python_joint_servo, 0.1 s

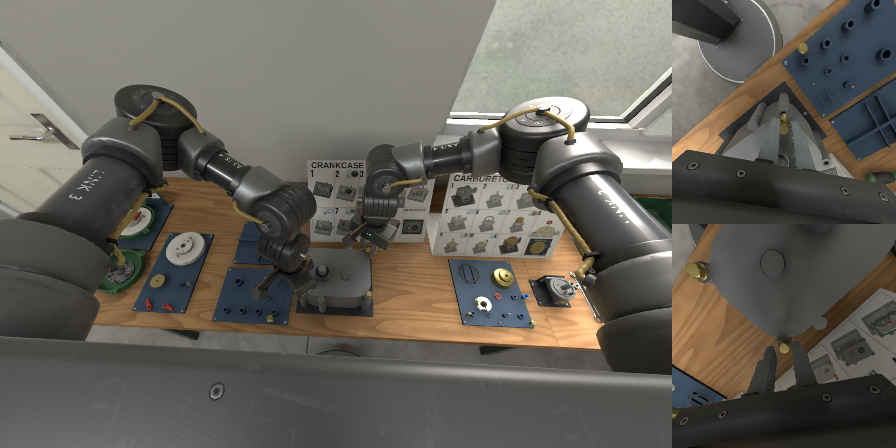R joints 86 8 -113 97 -67 -7 -149, 463 -72 129, 0 0 -100, 54 84 0, 21. L joints 86 10 -115 128 -71 -19 154, 332 109 149, 0 0 -100, 78 62 0, 12. Torso joints 874. Base. Head 3 56. Camera 121 4 750, 56 3 -83, 5 -100 0
right.servo_j([1.494, 0.140, -1.981, 1.690, -1.161, -0.123, -2.604])
right.gripper.move(0.021)
left.servo_j([1.501, 0.174, -2.015, 2.229, -1.241, -0.325, 2.690])
left.gripper.move(0.012)
torso.move(0.874)
base.move(0.000, 0.000, 0.000)
head.move(0.051, 0.979)

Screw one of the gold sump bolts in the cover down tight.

right.servo_j([1.484, 0.137, -1.988, 1.681, -1.153, -0.129, -2.621])
left.servo_j([1.492, 0.174, -2.020, 2.223, -1.239, -0.334, 2.683])
left.gripper.move(0.000)
head.move(0.050, 0.978)
